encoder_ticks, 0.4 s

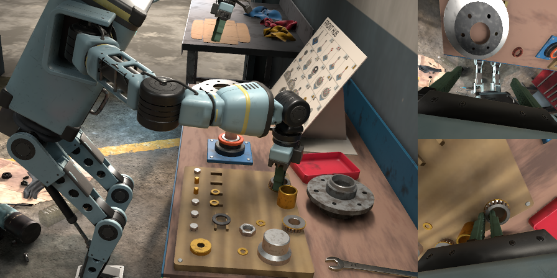R joints 106 55 -81 75 -97 87 42, 578 -436 20, 0 0 -100, 38 92 -1, 12. L joints 138 57 -95 110 -56 92 -123, 420 227 209, -23 -27 -94, 5 -96 27, 110. Torso joints 381. Base. Camera 346 -1474 654, 4 89 -45, 100 -1 7
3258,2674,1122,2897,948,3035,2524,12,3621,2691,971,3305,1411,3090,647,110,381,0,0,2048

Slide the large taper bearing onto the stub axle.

3314,2688,1144,2864,961,3107,2448,0,3621,2691,971,3305,1411,3090,647,110,381,0,0,2048
